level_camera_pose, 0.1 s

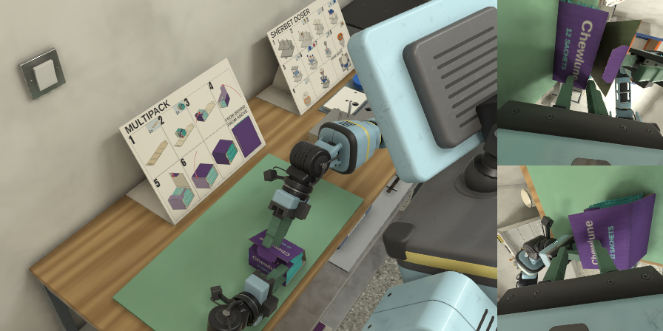R 52 897 713, -40 75 -53, 44 67 60, 45. L 71 956 662, 59 23 77, 14 -97 18, 23. Base. Camera 1017, 0 68 73, 100 0 0
R513724428460575447544567560045 L518739416559523577514403518023 B500500500

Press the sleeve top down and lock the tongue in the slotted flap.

R513725428460574446544567559045 L518740416558532575519405526022
